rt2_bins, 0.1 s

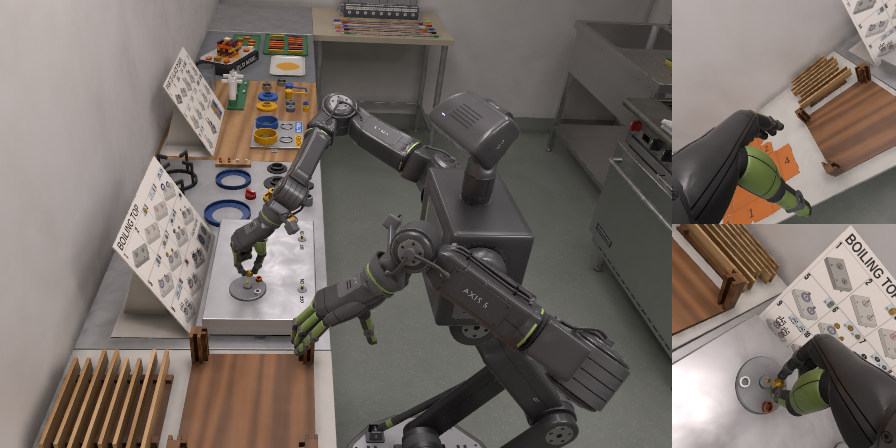R 509 -108 115, -1 -1 -100, 97 25 -1, 3, tips 15 34 124, 16 59 125, 6 45 63, -10 43 56, -22 42 51. L 333 375 353, 0 0 -100, -100 0 0, 96, tips 15 12 123, 21 -106 124, 4 -106 125, -13 -107 122, -28 -104 102. Base. Camera 410 1112 1060, -7 -83 -55, -100 5 5

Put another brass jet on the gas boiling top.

0 129 130 127 129 128 139 254 128 128 128 128 128 128 128 128 128 128 128 128 128 128 128 128 128 128 128 128 128 0 128 128 128 128 128 128 128 128 128 128 128 128 128 128 128 128 128 128
